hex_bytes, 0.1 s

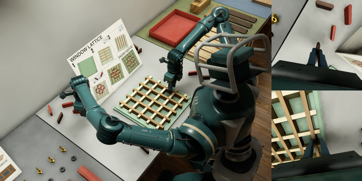R 177 1104 1032, 0 100 -1, 59 1 81, 22. L -257 1082 843, -1 100 0, 20 0 98, 9. Base. Camera 1161, -1 74 67, 100 1 0

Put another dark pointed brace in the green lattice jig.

7868E97C98257EB741BD96E284C7E780180E7B3FEF800800800
